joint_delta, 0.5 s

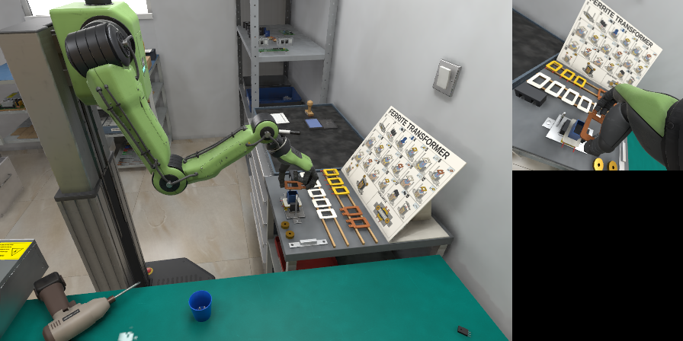R joints 13 3 107 -86 8, 535 -177 959, -4 3 -100, 99 -13 -4, 60, tips 15 8 124, 23 82 125, 6 82 125, -10 38 61. Torso joints 821. Base. Camera 297 -942 1519, 13 83 -54, 99 -16 -1

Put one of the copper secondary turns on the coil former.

R472472459605437486t500512499i499494500m500494499r500500500 B500500500
